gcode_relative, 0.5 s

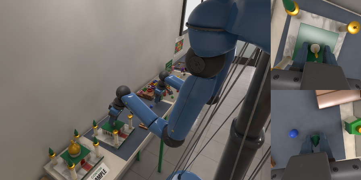R 436 -248 39, 17 -1 -98, -6 -100 0, 19. L 519 169 104, 34 6 -94, 16 -99 0, 37. Base. Camera -12 735 754, 48 -72 -50, -84 -55 -1

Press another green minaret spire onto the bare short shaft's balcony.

T1 G91 G1 X30.9 Y67.2 Z78.4 A-0.3 B0.5 C-0.1 S0.0
T2 G91 G1 X-14.4 Y38.6 Z88.3 A-0.2 B-2.8 C0.0 S37.0
